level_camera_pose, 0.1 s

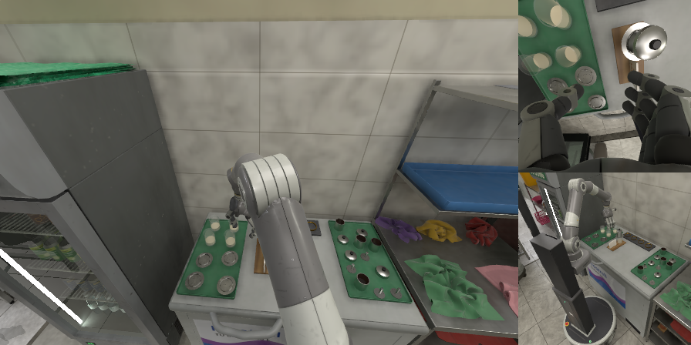R -68 685 616, 2 100 -1, 95 -2 -32, 72, tips 0 -48 176, 30 46 178, 0 46 178, -30 46 178. Base. Camera 901, 0 54 84, 100 0 0
R483671404502600499595498468072t500500500i500500500m500500500r500500500 B500500500

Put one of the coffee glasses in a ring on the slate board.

R474678411501600500595499467073i500501500m500501500r500501500
